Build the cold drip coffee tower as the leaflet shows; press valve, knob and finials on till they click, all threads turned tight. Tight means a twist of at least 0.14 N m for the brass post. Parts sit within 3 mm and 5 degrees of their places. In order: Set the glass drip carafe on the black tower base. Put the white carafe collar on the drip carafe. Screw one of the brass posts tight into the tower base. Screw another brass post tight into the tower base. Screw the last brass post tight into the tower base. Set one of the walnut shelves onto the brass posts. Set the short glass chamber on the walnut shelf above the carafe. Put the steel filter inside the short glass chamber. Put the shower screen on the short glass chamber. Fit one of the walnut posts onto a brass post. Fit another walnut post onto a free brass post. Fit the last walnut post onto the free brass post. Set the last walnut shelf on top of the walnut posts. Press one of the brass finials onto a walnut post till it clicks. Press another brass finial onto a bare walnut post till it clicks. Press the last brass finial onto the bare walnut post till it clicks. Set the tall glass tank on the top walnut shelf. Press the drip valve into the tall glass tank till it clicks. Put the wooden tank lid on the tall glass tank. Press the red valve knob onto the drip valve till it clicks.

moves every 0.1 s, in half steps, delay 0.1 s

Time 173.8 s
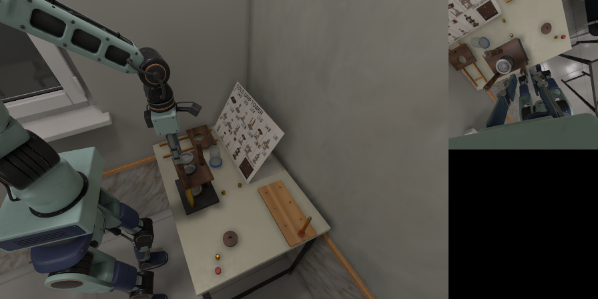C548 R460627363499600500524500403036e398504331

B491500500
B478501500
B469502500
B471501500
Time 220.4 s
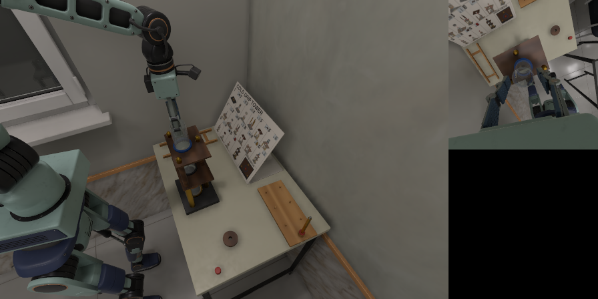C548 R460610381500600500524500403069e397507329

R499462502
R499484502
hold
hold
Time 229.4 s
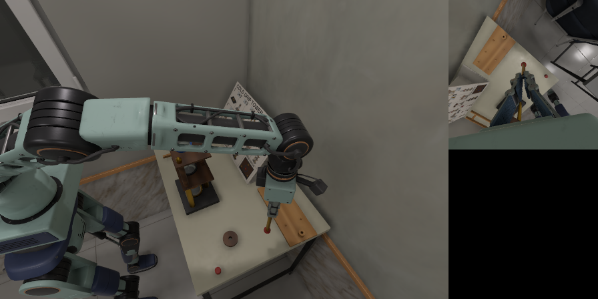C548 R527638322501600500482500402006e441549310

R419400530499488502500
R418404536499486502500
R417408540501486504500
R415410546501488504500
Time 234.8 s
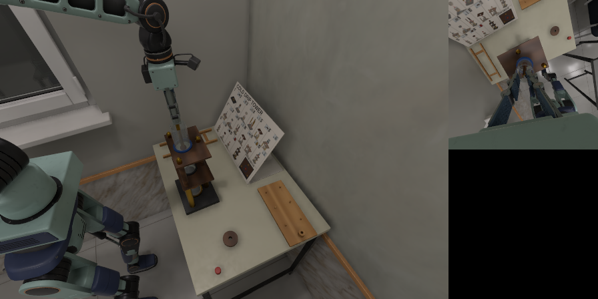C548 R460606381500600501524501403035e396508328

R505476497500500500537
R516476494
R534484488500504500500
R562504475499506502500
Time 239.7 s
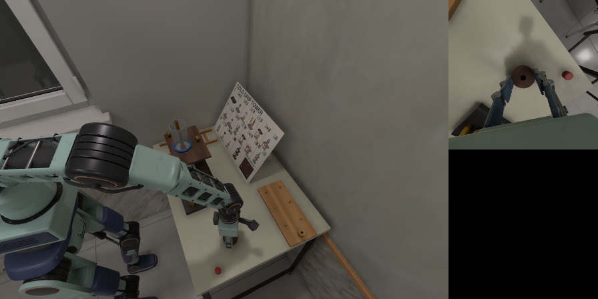C548 R498704328499600500490500401052e448563309

R500382500
R498372499
R494370507
R491370512
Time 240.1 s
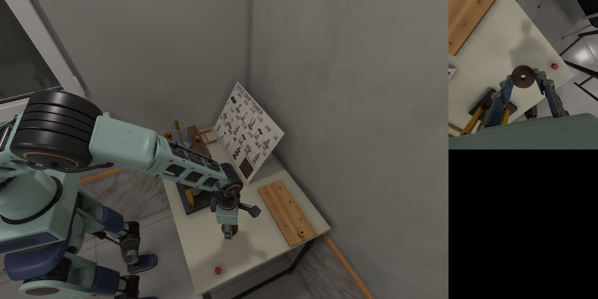C548 R498682329500600500490500401052e441549307

R486368521
R480374528
R474376536
R468382543
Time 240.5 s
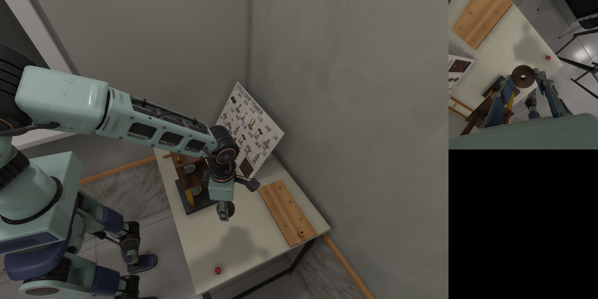C548 R494650334500600500490500401052e425528310

R463384552
R457388559
R451394566
R448402571
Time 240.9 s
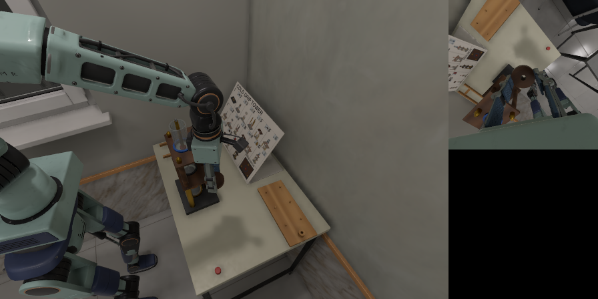C548 R487628343500600500490500401052e414519314

R444406578
R441414582
R436420586
R436430586
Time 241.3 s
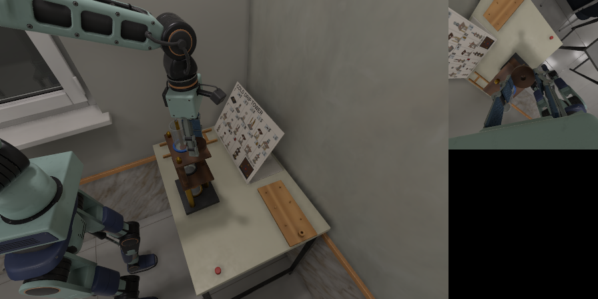C548 R474606362500600499490499401052e398510323

R441444582
R450462570
R464482548
R478500529
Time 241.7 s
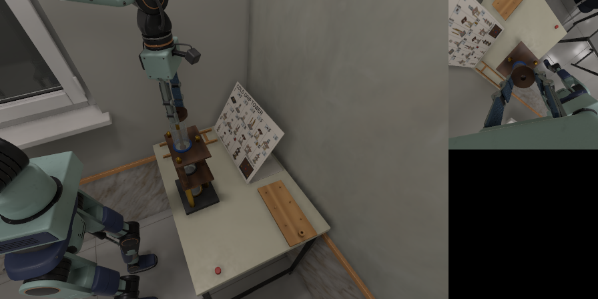C548 R462595378500600499490499401052e392507328

R490516514
R498526506
R502520501
hold
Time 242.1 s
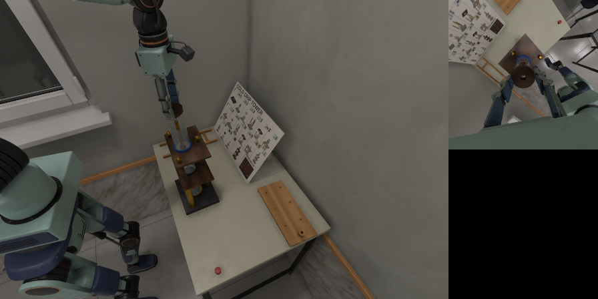C548 R460598381499600500489499401052e393508328

hold
hold
R500508500
R500514500
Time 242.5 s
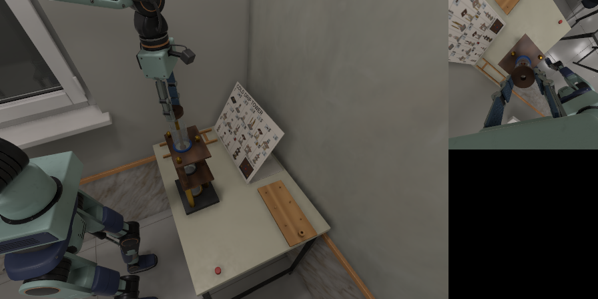C548 R460599381499600500489500401052e393508328

R500518500
R500520500
R500520500
R500520500
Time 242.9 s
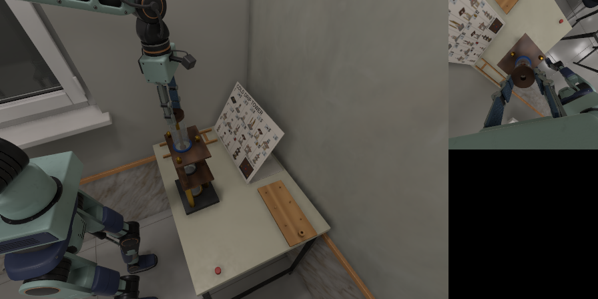C548 R460603381499600500490500401052e395508328

R501522498
R501520498
R500520500
R499518502
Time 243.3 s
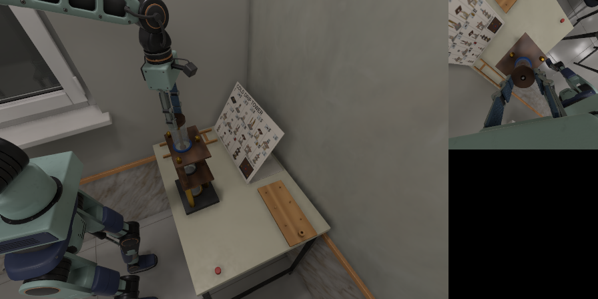C548 R460607381499600500490500401052e396509328

R500512500
R500504500
hold
hold
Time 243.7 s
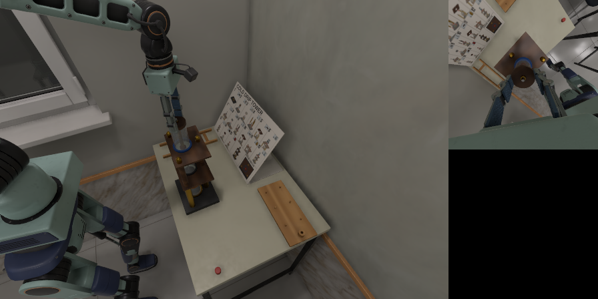C548 R460610381499600500489500401052e397509328

hold
R500500500500500500521
hold
hold
hold
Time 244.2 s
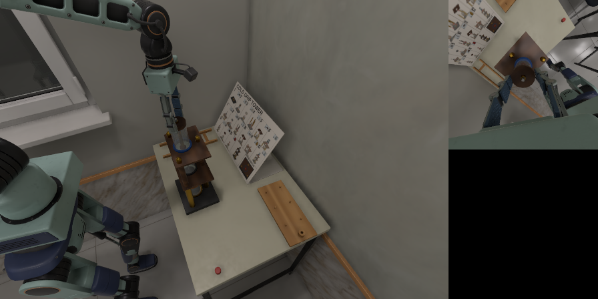C548 R460610381499600500490500401072e397509328

R500498500
R500490500
R500482500
R500478500
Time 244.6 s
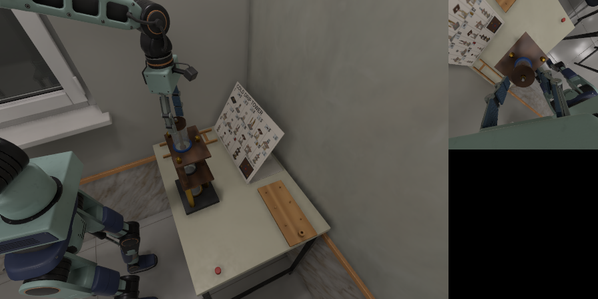C548 R460608381499600500490500401074e396509328

R500480500
R500488500
hold
hold
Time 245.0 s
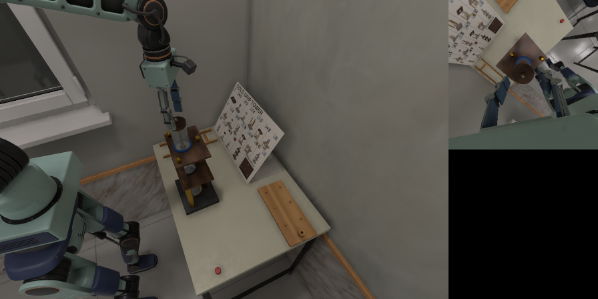C548 R460605381499600500490500401073e395508328

hold
hold
R503484497500500500464
R510470492
R520472480
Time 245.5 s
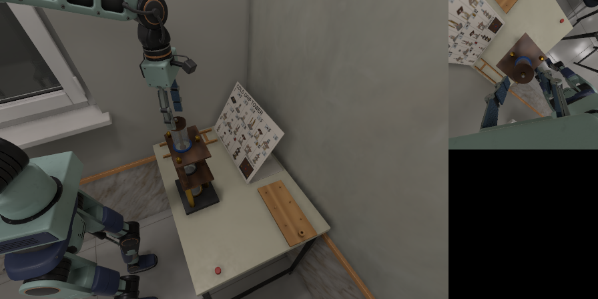C548 R460604381499600500490500401072e395508328

R533484469
R548506453
R560528437
R564550424
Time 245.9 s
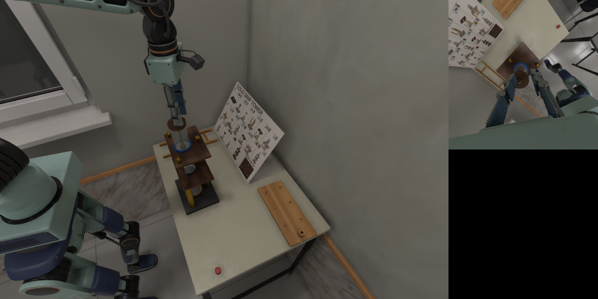C548 R467600374499600500489500401038e397509326

R563564418
R556576414
R548582413
R539588415
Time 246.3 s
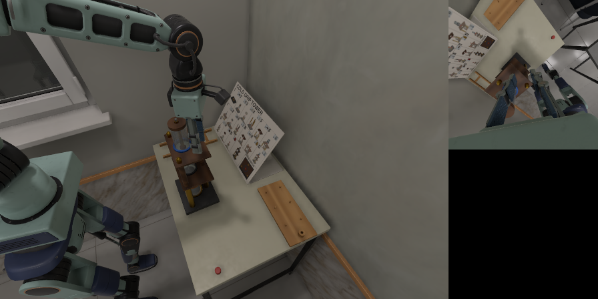C548 R480613357498600500490500401038e407514320

R533592416
R524594417
R518596418499502498500
R512598423
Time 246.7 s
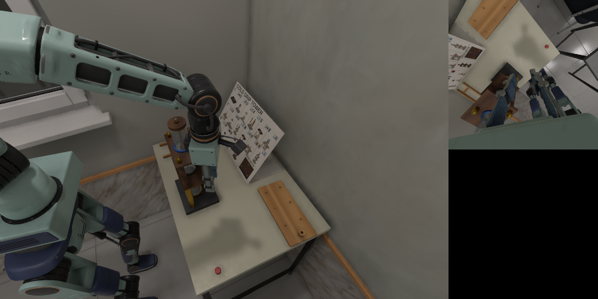C548 R488636336498600500489500401038e418523310

R508602423
R504604424
R501604428
R497606433
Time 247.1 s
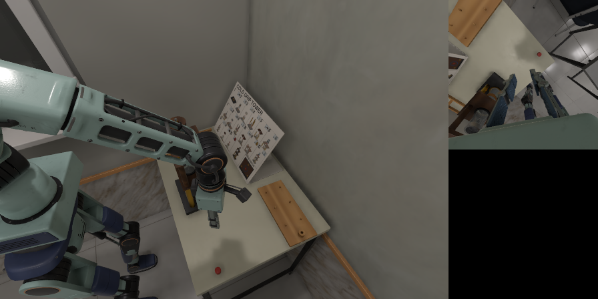C548 R489659319499600500489500401038e426533301

R494612436
R494614445
R494614453
R495606465
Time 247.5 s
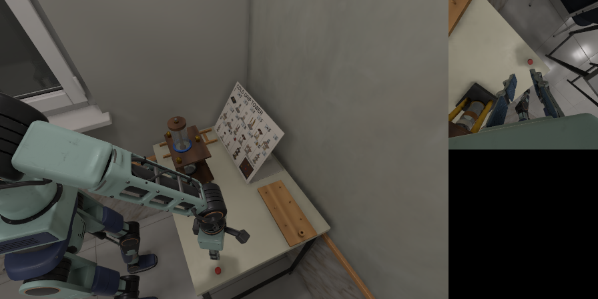C548 R488680307499600500489500401038e433544295

R496592476
R499570487
R499550496
R500524500
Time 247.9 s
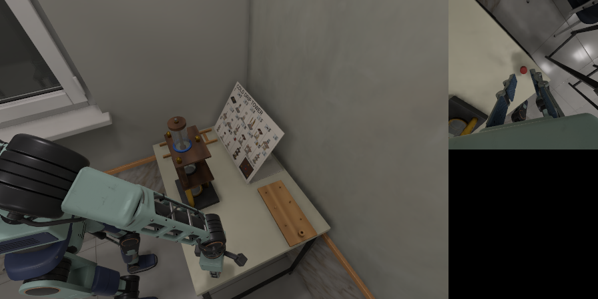C548 R487701302499600500489500401038e440558292

hold
hold
hold
hold
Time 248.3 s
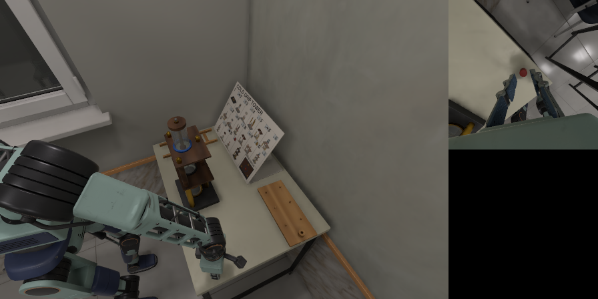C548 R487704302499600500489500401038e441560292

hold
R500516500
R500532500
R500536500
R502530501
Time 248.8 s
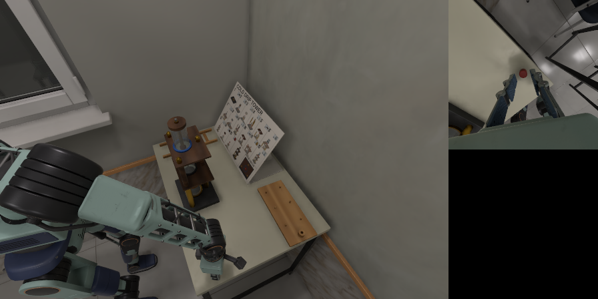C548 R487707302499600500489500401038e442562293

R500516500
hold
hold
R500500500500500500462
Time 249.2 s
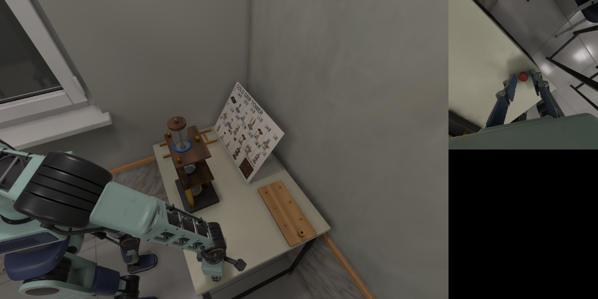C548 R487711302499600500489500401038e443566293

hold
hold
hold
hold
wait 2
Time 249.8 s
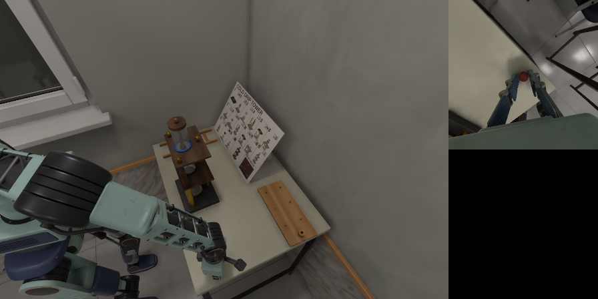C548 R487711302499600500489500401022e443566293

hold
R500496500
R500478500
R499456502
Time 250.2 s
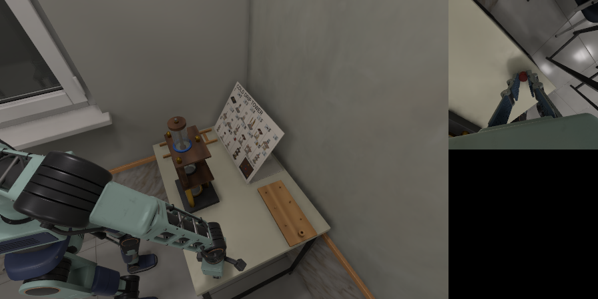C548 R487711302499600500489500401021e443565293

R502424509e478440506
R504398516e468424510
R505382528e461418514
R504374538
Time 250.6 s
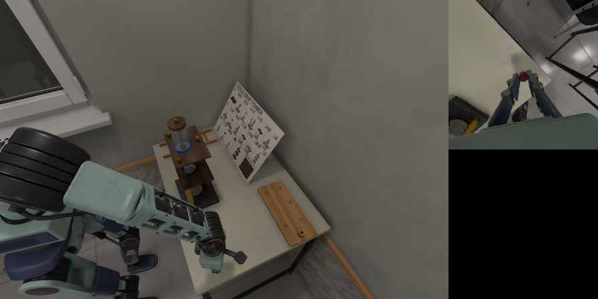C548 R487696303500600500489500401021e438553294

R505374551
R507374560
R504382569
R503384575
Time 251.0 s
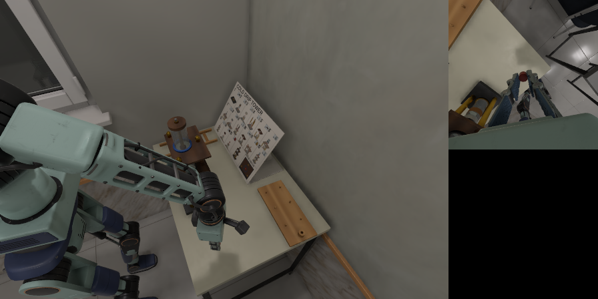C548 R489668313500600499489499401021e428536300

R497390580
R494390585
R489394588
R482398592
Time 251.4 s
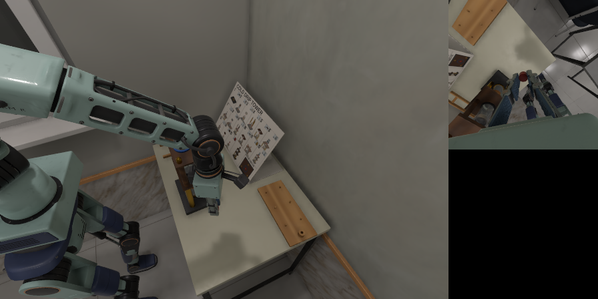C548 R488641333500600499489499401021e417522311

R473404594
R466404595
R459408592
R450414592
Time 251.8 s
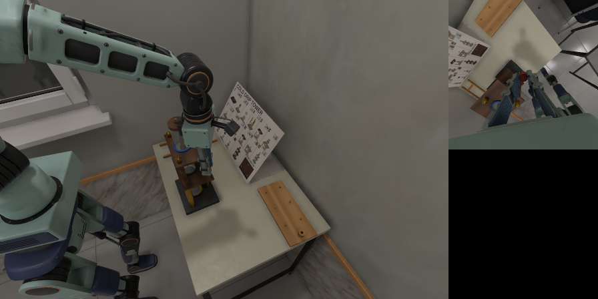C548 R482619353500600499489499401021e407514320

R440418592
R433424588
R434436578
R440450563
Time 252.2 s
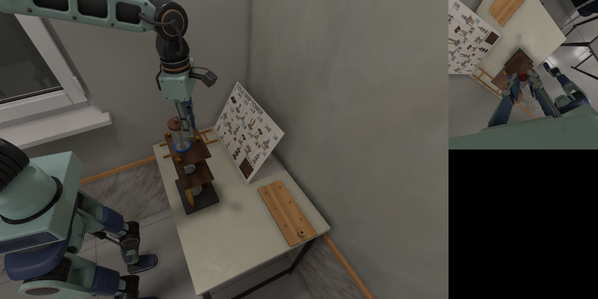C548 R471604370500600499489499401021e399510325

R455468544
R470486527
R486508515
R497524503
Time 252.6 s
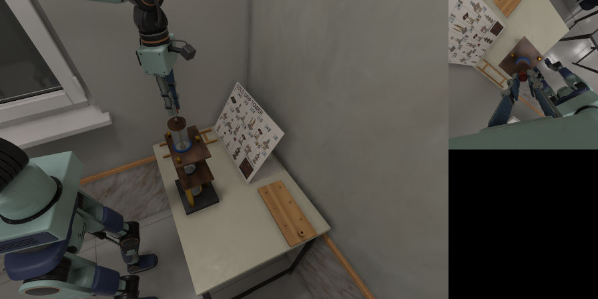C548 R460596381500600499489499401021e392507329

R502520499
hold
hold
R500506500
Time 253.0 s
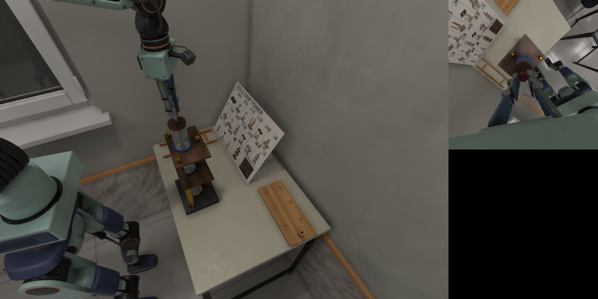C548 R460599381499600499489499401021e393508329

R500516500
R500520500
R500518500
R500518500
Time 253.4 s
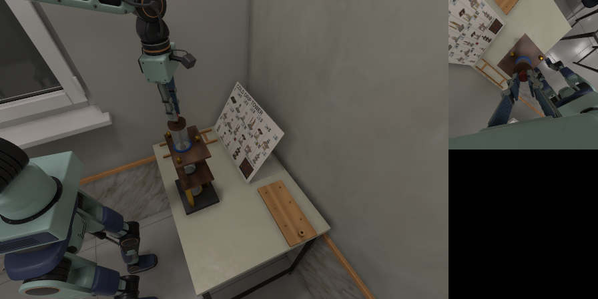C548 R460602381499600499489499401021e394508329

R500518500
R500518500
R500520500
R500522500
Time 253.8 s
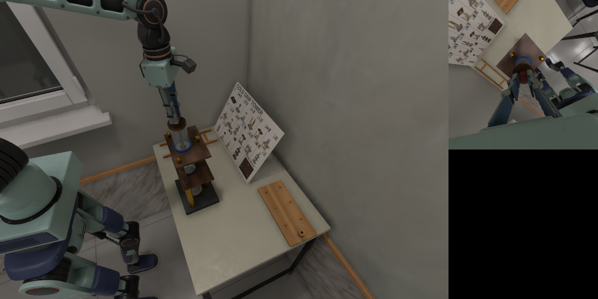C548 R460604381500600500489500401021e395508329

hold
R500514500
R500508500
R500506500
hold
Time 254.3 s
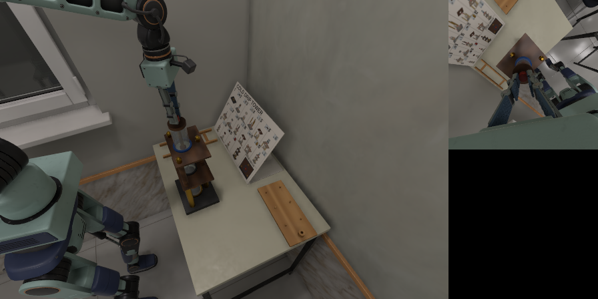C548 R460605381500600499489499401021e395508329

hold
R500506500499500502524
hold
hold
hold
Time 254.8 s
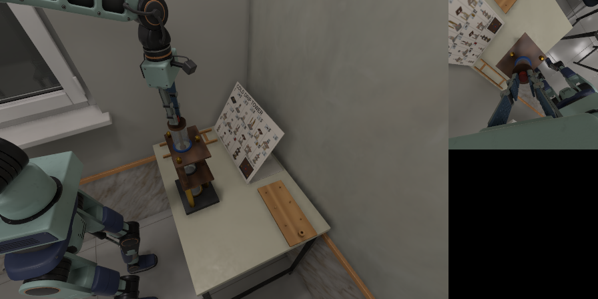C548 R460605381499600499489499401028e395508329

hold
hold
R502490501
R502476501
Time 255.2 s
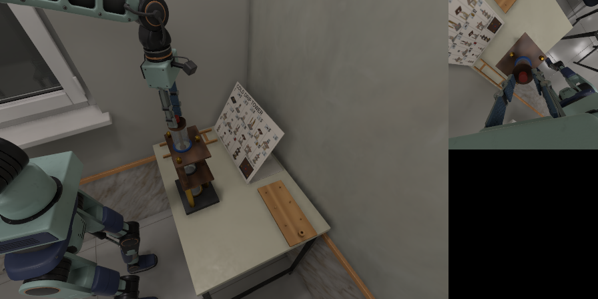C548 R460605381499600499489499401045e395508329

R501468496
R503470490
R512474478
R525476459
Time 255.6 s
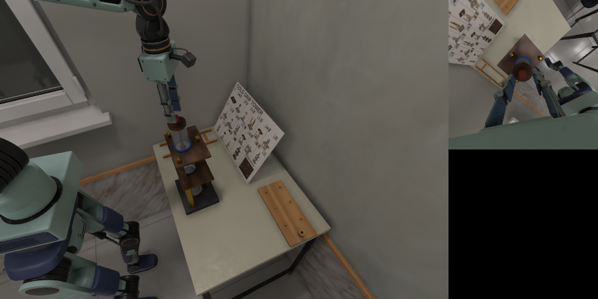C548 R460599380499600499489499401045e393508328

R538480436500500500500
R547482417
R550486414
R545492423
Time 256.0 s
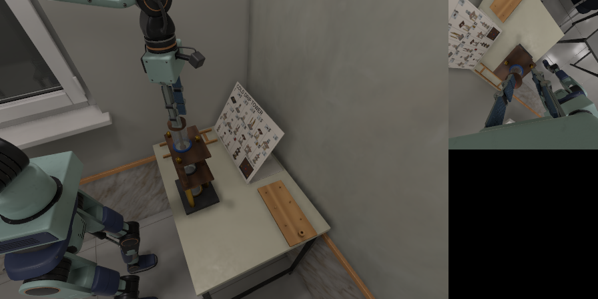C548 R469594365499600500489500401045e394508325

R534498441
R523502461499500498500
R512504478
R504502493
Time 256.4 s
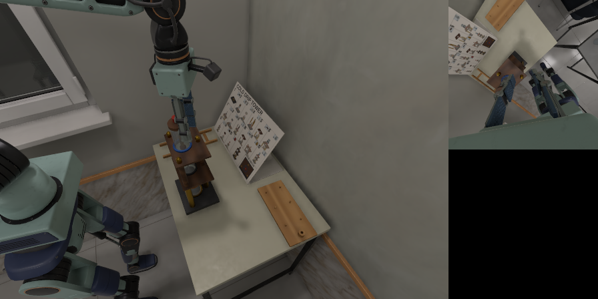C548 R475594354499600500489500401045e395508322

R501500498500500500500
R500500500
hold
hold
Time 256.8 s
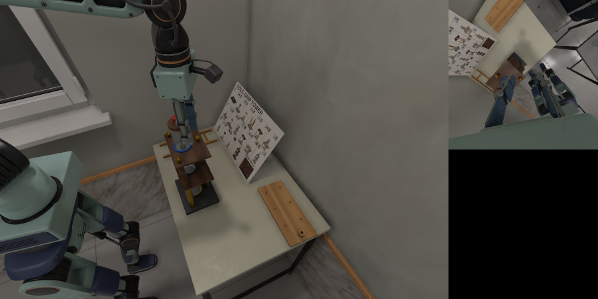C548 R476594353499600500489500401045e395509322

hold
R501500502
hold
hold
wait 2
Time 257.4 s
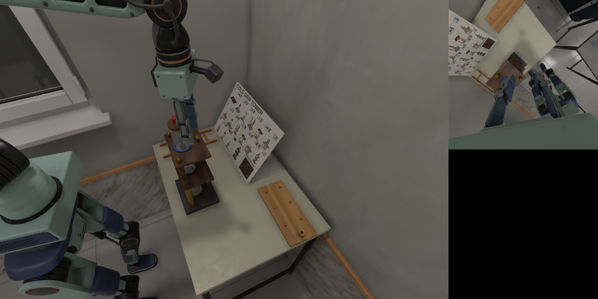C548 R476594353499600500489500401045e396509322

hold
hold
hold
hold
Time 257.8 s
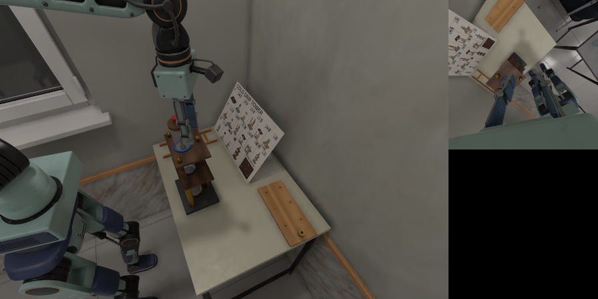C548 R476594353499600500489500401045e396509322

hold
hold
hold
hold
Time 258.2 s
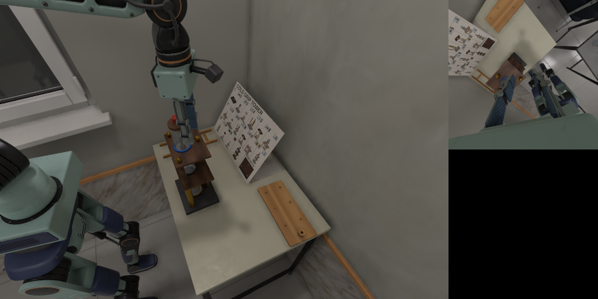C548 R476594353500600500489500401045e396509322

done
